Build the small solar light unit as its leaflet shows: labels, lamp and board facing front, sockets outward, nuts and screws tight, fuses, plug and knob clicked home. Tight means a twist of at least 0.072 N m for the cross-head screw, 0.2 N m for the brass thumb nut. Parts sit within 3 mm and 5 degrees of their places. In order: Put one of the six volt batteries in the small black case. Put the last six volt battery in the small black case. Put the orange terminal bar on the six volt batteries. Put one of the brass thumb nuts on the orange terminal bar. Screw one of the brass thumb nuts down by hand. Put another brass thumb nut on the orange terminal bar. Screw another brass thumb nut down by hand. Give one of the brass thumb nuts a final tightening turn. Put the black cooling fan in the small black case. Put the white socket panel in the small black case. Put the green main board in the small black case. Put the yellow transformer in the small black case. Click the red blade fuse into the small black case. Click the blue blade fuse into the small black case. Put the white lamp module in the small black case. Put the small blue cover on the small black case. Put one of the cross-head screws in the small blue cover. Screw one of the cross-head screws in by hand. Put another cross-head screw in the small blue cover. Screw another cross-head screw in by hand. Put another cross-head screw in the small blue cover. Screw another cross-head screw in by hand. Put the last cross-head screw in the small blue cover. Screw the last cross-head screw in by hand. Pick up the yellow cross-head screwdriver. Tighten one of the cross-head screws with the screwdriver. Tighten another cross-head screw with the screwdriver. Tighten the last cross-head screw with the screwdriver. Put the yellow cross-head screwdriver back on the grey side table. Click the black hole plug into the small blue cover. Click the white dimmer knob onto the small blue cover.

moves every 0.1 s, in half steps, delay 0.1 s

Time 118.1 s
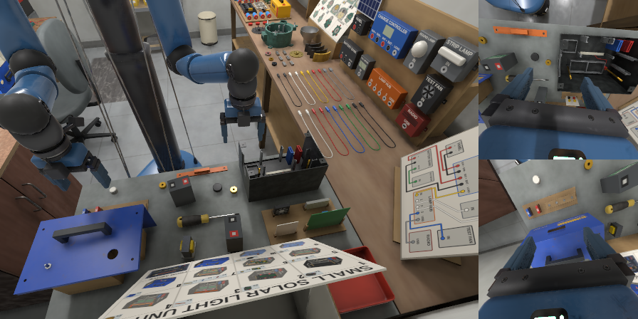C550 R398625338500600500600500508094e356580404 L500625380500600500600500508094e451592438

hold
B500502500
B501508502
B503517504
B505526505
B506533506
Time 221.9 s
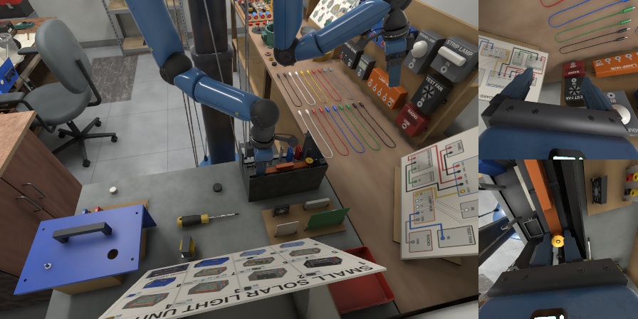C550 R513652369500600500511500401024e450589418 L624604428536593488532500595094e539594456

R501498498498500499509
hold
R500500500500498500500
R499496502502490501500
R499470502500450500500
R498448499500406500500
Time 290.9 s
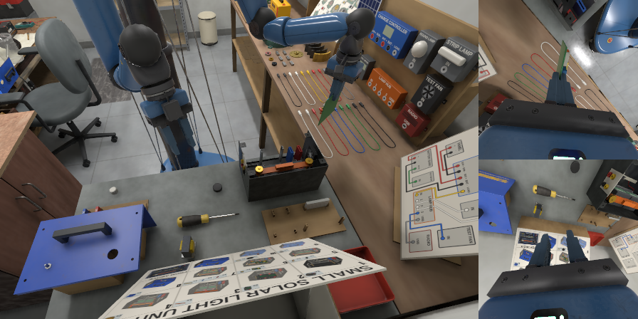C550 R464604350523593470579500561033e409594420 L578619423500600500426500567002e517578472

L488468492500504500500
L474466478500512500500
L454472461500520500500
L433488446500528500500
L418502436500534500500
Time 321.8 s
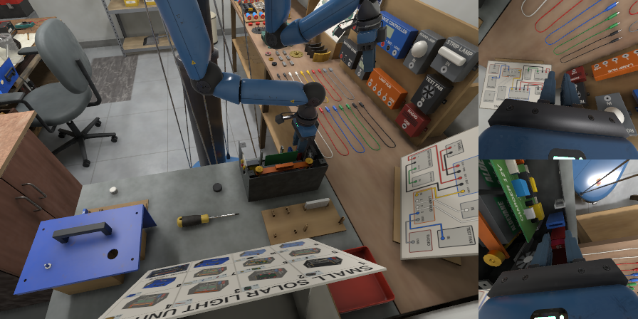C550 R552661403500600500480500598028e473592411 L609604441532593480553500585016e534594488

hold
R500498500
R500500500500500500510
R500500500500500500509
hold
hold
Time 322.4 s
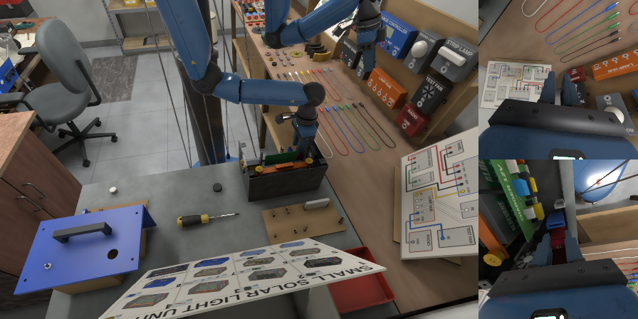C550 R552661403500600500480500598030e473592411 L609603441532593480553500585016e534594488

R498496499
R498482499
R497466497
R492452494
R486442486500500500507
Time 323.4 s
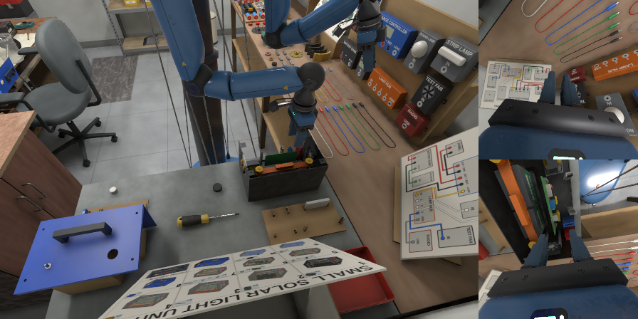C550 R543639391500600500480500598044e466593410 L609604441532593480553500585016e534594488

R414492416
R411500416
R408502419
R405504424
R402504427
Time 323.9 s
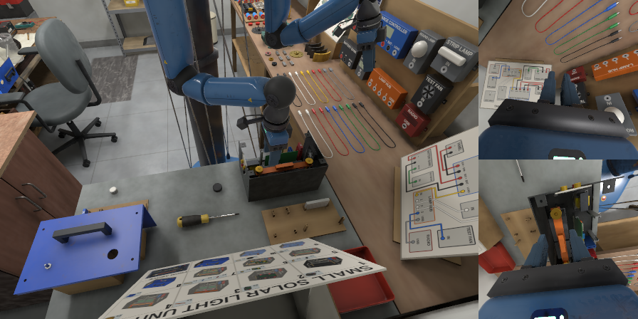C550 R519637368501600501480499598044e454594413 L609603441532593480553500585016e534594488

R399502430
R395502435
R393504440
R392504445
R388502449
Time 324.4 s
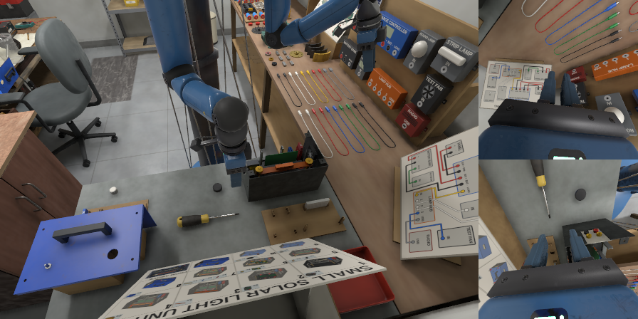C550 R491637350501600501480499598044e452594418 L609603441532593480553500585016e534594488

R386502455
R385502460
R381502464
R380502471
R380502477
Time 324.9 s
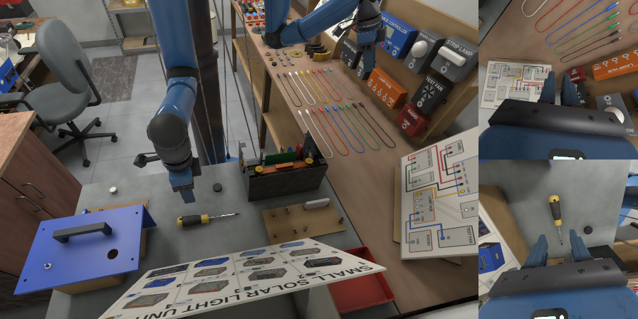C550 R463638339501600501480500598044e455594417 L609603441532593480553500585016e534594488

R378502483
R377504487
R377502493
R378502498
R377502503
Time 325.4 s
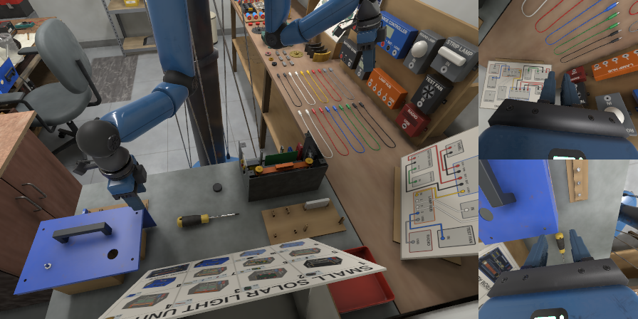C550 R426638335501600500480500598044e453594408 L609603441532593480553500585016e534594488

R377502508
R376506513
R378512517
R384526519
R391542520
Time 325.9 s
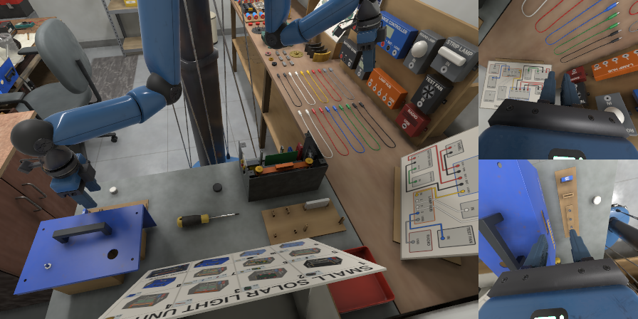C550 R396639337501600500480500598044e443592398 L609603441532593480553500585016e534594488

R407566520
R426586519
R454592514
R476584506
R490560502
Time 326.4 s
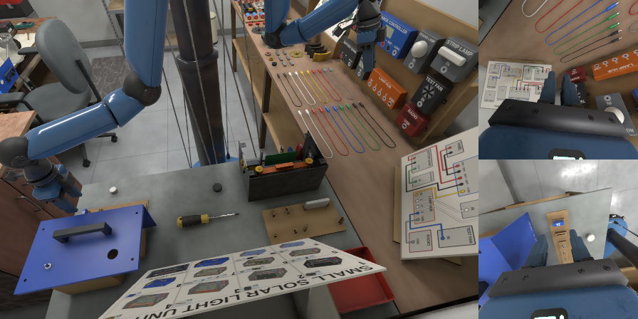C550 R370659342501600500480500598044e431588393 L609603441532593480553500585016e534594488

R497536503
R499518502
R500506500
hold
hold
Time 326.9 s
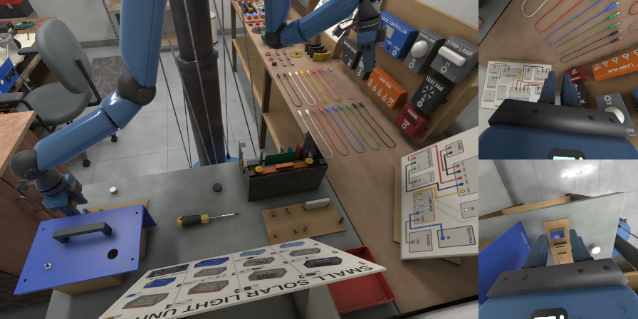C550 R369668343500600500481500598044e429587391 L609603441532593480553500585016e534594488

hold
R501514498500498500500
R503528497
R501530496
R498524499
R500512500
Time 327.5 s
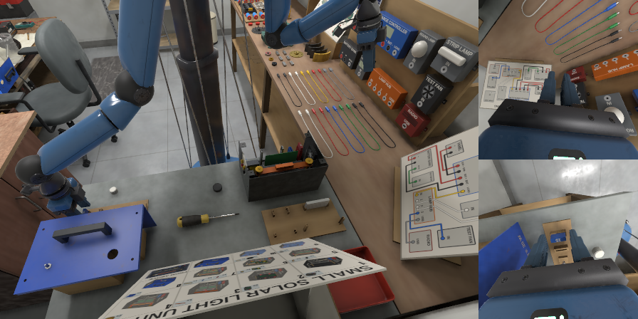C550 R369673342500600500480500598044e427587390 L609603441532593480553500585016e534594488

hold
R502500501
R500500503500500500460
R499500502500500500460
R498500499500500500460
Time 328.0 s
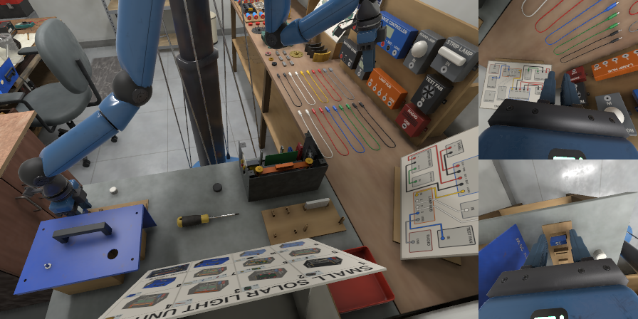C550 R369675342500600500480500598044e427586389 L609603441532593480553500585016e534594488

hold
hold
R500500500500500500471
hold
hold
R500482500
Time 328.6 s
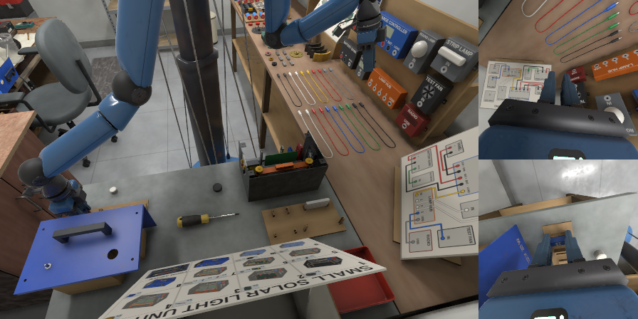C550 R369675342500600500480500598028e426586389 L609603441532593480553500585016e534594488

R500462500
R500436500
R503412500
R510396498
R520388496
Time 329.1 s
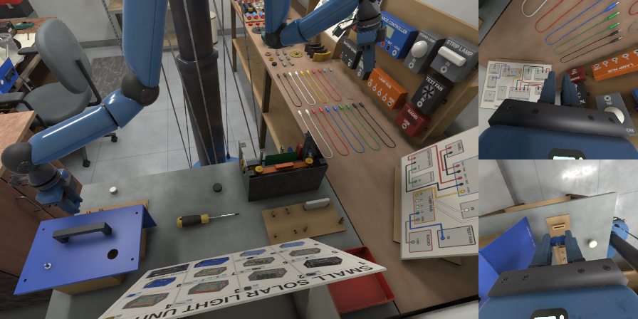C550 R370658342499600500480500598028e430588392 L609603441532593480553500585016e534594488

R543396489
R568412482
R592436478
R606458477
R615480479
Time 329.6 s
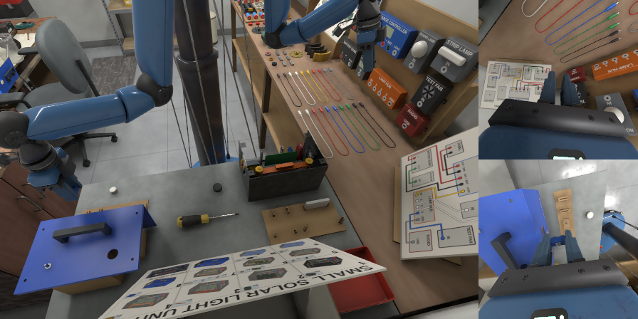C550 R387634338499600500480500598028e439591395 L609603441532593480553500585016e534594488

R618494482
R619500486
R620504492
R620506497
R621504500
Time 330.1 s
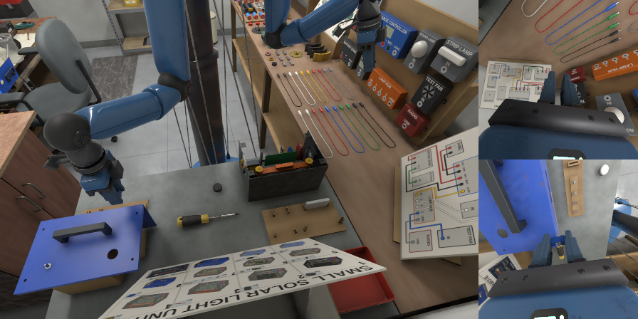C550 R420633334499600500480499598028e451593404 L609603441532593480553500585016e534594488

R621504506
R620506513
R618506519
R617504523
R617504529
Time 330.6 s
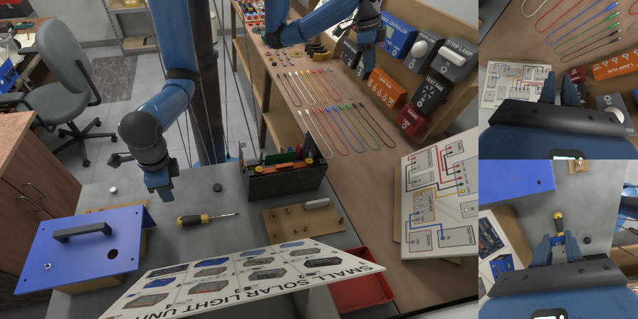C550 R450634336499600500480499598028e455594414 L609604441532593480553500585016e534594488

R616506533
R614506539
R611506545500502497500
R609504551
R607504557
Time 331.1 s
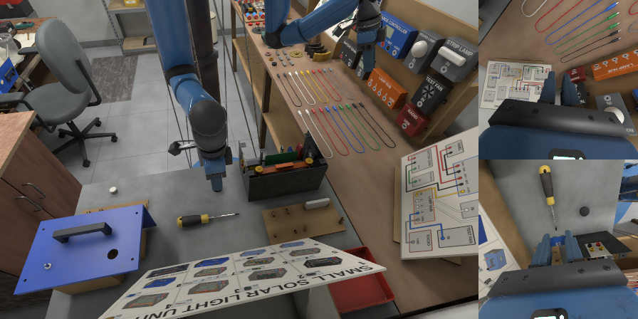C550 R484636348499600500480500598028e452594419 L609603441532593480553500585016e534594488

R604504563
R600504567
R598504570
R597506575
R593506579
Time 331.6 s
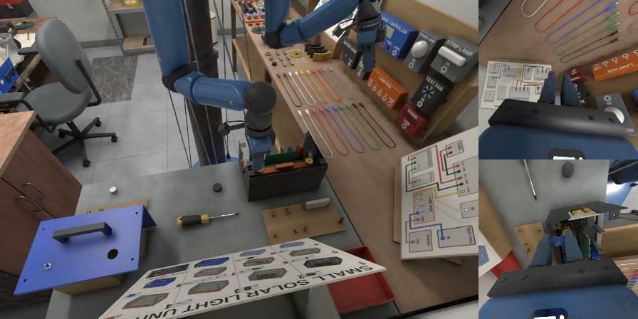C550 R512636366499600499480501598028e451594416 L609603441532593480553500585016e534594488

R589506581
R585508585
R582516588
R575532588
R569546582
